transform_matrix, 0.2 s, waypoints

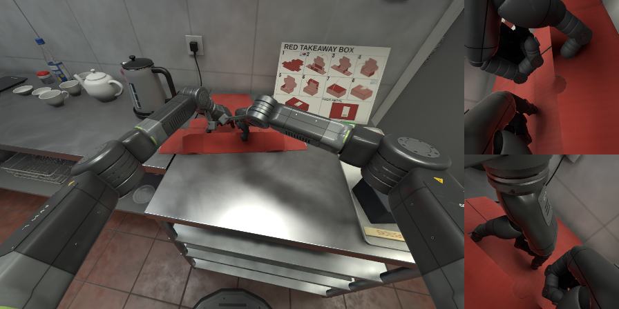R 682 -28 842, 18 5 -98, 95 25 18, 10, tips 18 14 107, 20 36 72, 6 44 75, -10 40 66, -21 39 60. L 729 52 812, 25 16 -96, -47 88 3, 70, tips 14 9 122, 15 -107 123, 6 -44 75, -10 -40 66, -22 -39 60. Base. Head 0 38. Camera 149 1 1275, 69 0 -73, 1 -100 0
right matrix: -0.256 0.950 0.178 0.682 0.967 0.251 0.050 -0.028 0.003 0.185 -0.983 0.842; gripper: 0.010; thumb: 0.018 0.014 0.107; index: 0.020 0.036 0.072; middle: 0.006 0.044 0.075; ring: -0.010 0.040 0.066; little: -0.021 0.039 0.060
left matrix: -0.850 -0.465 0.248 0.729 -0.437 0.885 0.160 0.052 -0.294 0.027 -0.955 0.812; gripper: 0.070; thumb: 0.014 0.009 0.122; index: 0.015 -0.107 0.123; middle: 0.006 -0.044 0.075; ring: -0.010 -0.040 0.066; little: -0.022 -0.039 0.060
base: 0.000 0.000 0.000
head: 0.006 0.665

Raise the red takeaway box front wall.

right matrix: -0.250 0.951 0.183 0.663 0.968 0.245 0.052 -0.028 0.004 0.190 -0.982 0.857; gripper: 0.008; thumb: 0.016 0.017 0.107; index: 0.019 0.035 0.072; middle: 0.006 0.044 0.074; ring: -0.010 0.041 0.066
left matrix: -0.864 -0.452 0.221 0.725 -0.420 0.890 0.179 0.054 -0.278 0.062 -0.959 0.793; gripper: 0.066; thumb: 0.019 0.009 0.123; index: 0.024 -0.106 0.123; middle: 0.007 -0.044 0.075; ring: -0.010 -0.040 0.067; little: -0.021 -0.039 0.061
head: 0.010 0.667
